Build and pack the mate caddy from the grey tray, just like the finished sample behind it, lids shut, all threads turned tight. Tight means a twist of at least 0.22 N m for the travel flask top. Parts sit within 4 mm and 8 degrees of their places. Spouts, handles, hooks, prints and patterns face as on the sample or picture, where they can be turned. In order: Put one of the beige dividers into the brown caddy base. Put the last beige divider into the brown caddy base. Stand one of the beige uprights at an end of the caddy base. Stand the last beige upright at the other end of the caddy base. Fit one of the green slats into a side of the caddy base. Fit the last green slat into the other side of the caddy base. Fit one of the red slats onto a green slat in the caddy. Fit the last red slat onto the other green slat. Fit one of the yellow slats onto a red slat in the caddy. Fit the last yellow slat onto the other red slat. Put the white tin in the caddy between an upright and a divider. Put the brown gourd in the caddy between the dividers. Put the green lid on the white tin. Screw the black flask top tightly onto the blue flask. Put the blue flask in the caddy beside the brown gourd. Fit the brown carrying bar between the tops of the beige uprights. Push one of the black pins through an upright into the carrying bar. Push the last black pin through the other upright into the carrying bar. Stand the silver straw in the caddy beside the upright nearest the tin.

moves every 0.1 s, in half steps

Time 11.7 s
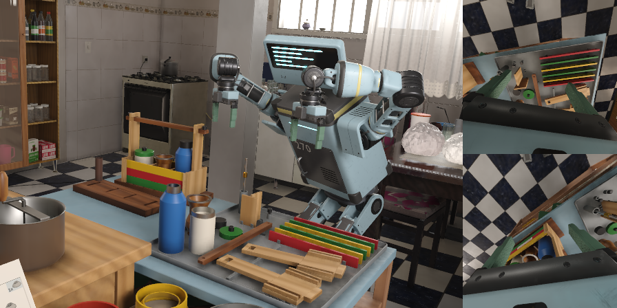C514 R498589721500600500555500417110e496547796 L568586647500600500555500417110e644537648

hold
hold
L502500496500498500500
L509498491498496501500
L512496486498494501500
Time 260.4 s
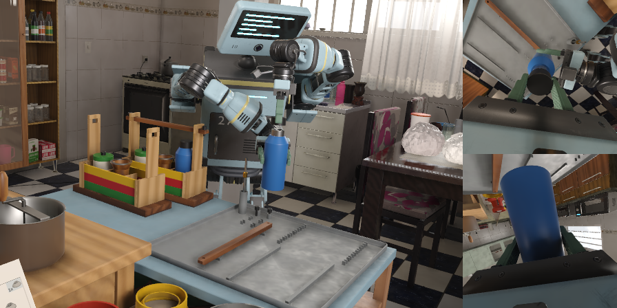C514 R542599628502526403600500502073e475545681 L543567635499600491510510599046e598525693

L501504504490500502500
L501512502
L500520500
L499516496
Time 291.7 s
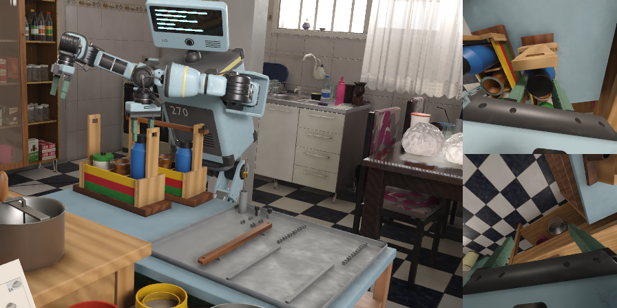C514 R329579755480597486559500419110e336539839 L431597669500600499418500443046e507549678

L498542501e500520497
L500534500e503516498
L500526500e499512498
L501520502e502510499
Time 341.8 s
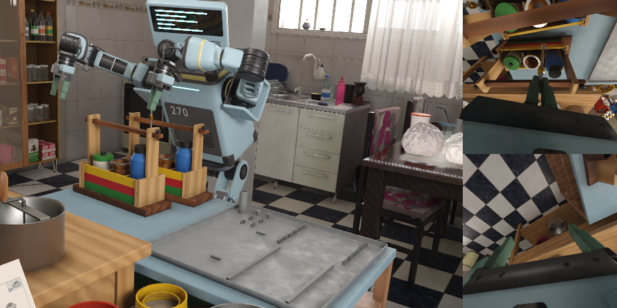C514 R329579755480597486559500419110e336539839 L432574693476595481561500421007e519528683

L405494549498498501500e397480521
L404496548e399484527
L405498549e403490532
L405500549500498500500e404494538
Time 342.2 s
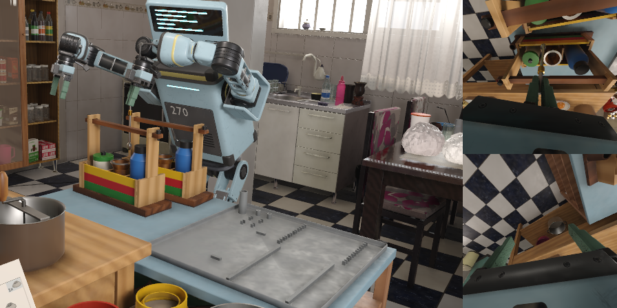C514 R329579755480597486559500419110e336539839 L413573702476595481562499421007e496525689

L404506548e402500545
L406512547e408506547
L411518543500498503500e412512549
L425524533
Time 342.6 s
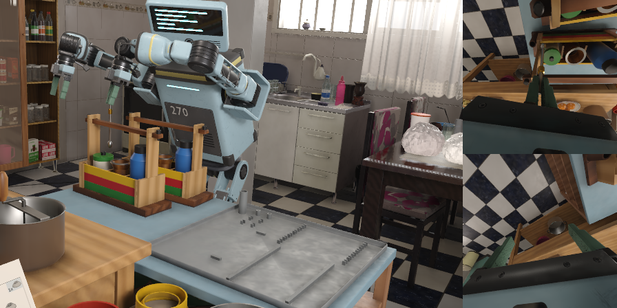C514 R329579755480597486559500419110e336539839 L390575714477595480563499422007e476526699

L444530522
L465536510
L482536503500498500500
L493522500
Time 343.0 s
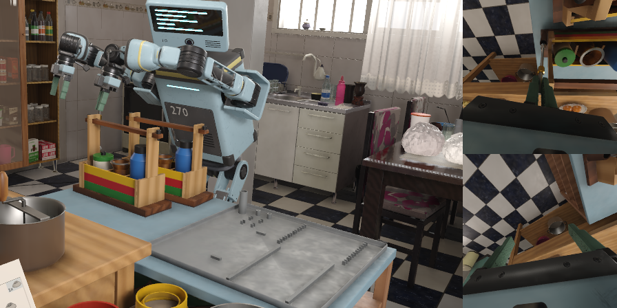C514 R329579755480597486559500419110e336539839 L381583717476595480564500423007e467531703

L498508501500500500500
hold
hold
L502504499500500500509
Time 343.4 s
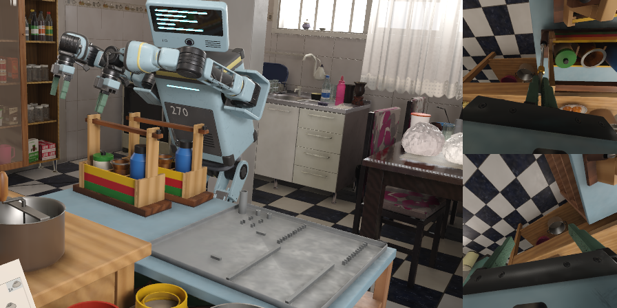C514 R329579755480597486559500419110e336539839 L381584717476595480564500423007e467531703

L502512499
L502516499
L500514500
L500514500
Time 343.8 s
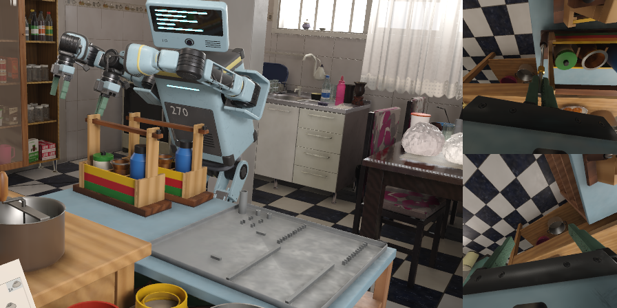C514 R329579755480597486559500419110e336539839 L381587717476595480564500423008e467533703

L500518500
L500532500e499506498
L500546500e496512498
L501556502
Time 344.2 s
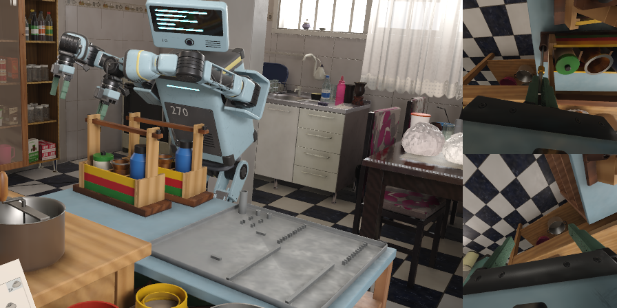C514 R329579755480597485559500419110e336539839 L381594717476595480564500423008e466535702

L501560502
L500554500
L500546500
L500536500
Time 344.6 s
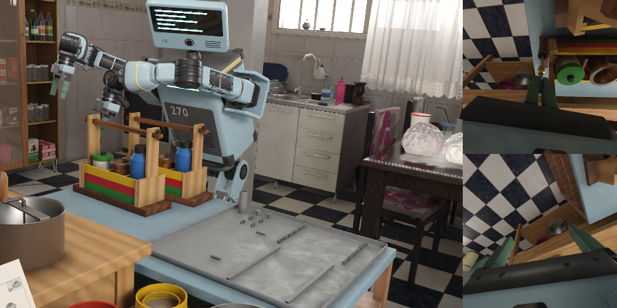C514 R329579755480597486559500419110e336539839 L381607717476595480564500423008e465541701

L500524500
L501512502
hold
hold
hold
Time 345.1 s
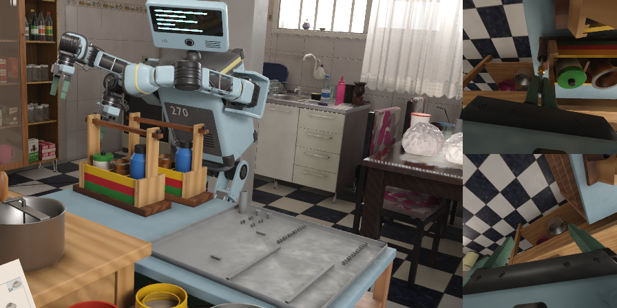C514 R329579755480597486559500419110e336539839 L381609717476595480564500423008e465543701

L499500498498500501510
L500500500498500501506
hold
hold
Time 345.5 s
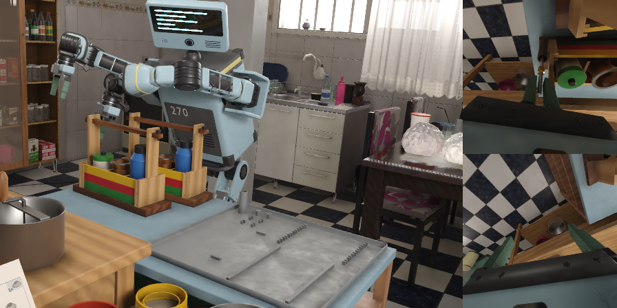C514 R329579755480597486559500419110e336539839 L381609717476595479564499423014e465543701

hold
hold
hold
hold
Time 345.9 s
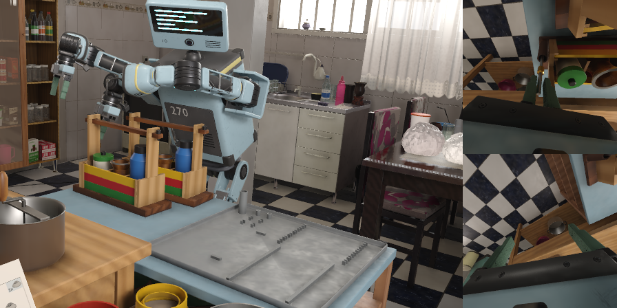C514 R329579755480597486559500419110e336539839 L381609717476595479564499423014e465543701

L504486502500500500510
L506470505
L511452509e510468500
L515444511e512462504
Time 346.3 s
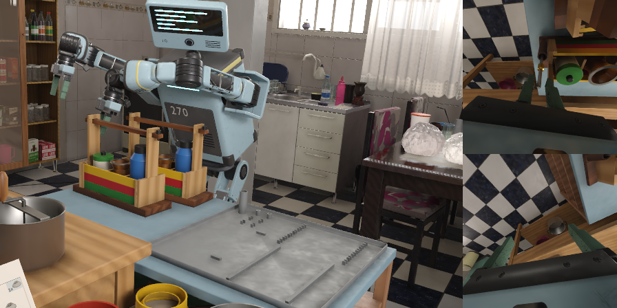C514 R329579755480597486559500419110e336539839 L383603718476595479564499423024e466539701

L510460508
hold
hold
hold
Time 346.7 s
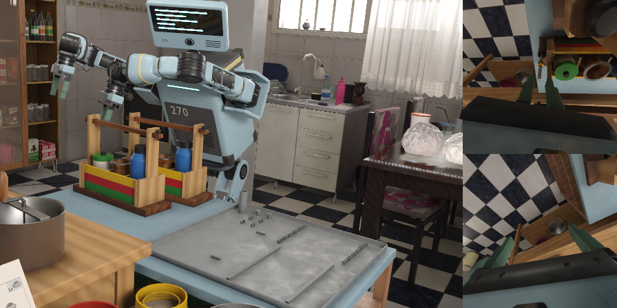C514 R329579755480597486559500419110e336539839 L384598719476595479564499423024e467536701

hold
hold
hold
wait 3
L515468497500500500540
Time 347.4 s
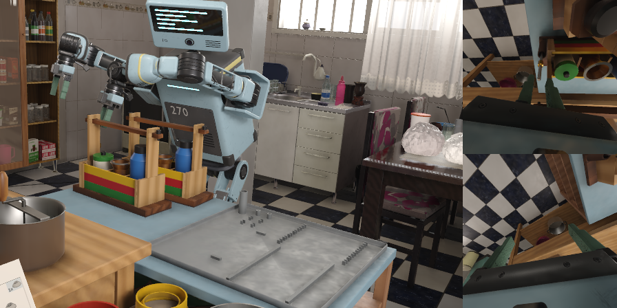C514 R329579755480597486559500419110e336539839 L384598719476595479564499423024e467536701

L530434491500500500540
L539418480500500500540
L540424474500500500540e547462484
L532442475500500500540e538466491
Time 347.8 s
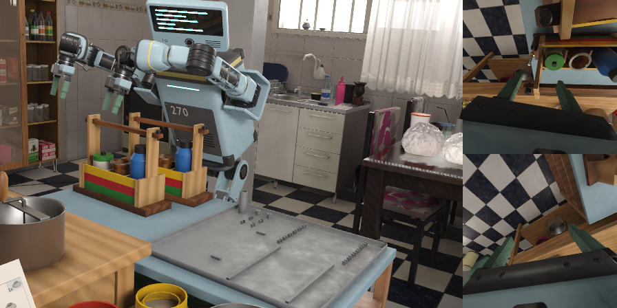C514 R329579755480597486559500419110e336539839 L393581715475595479564499423075e476528697

L522462482500500500540
L511480492500500500528
hold
hold
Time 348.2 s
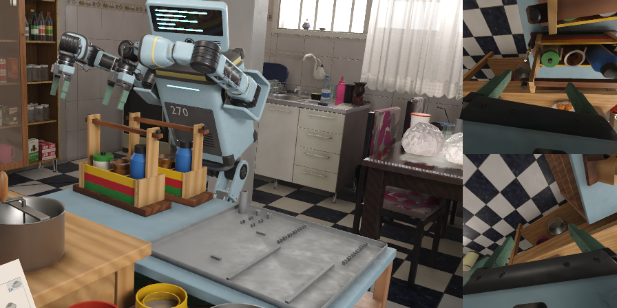C514 R329579755480597486559500419110e336539839 L395577713475595479564500423110e480525696

hold
hold
hold
hold
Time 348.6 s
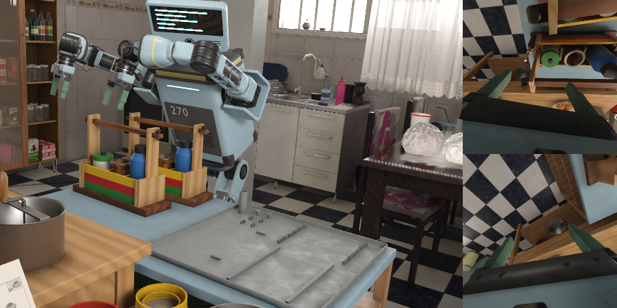C514 R329579755480597486559500419110e336539839 L395577714475595479564500423110e480525696

hold
hold
hold
hold
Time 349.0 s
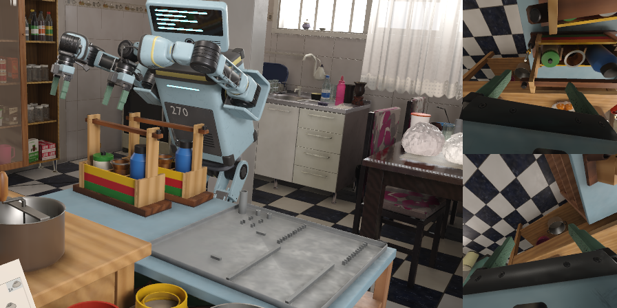C514 R329579755480597486559500419110e336539839 L395577714475595479564500423110e480525697

done
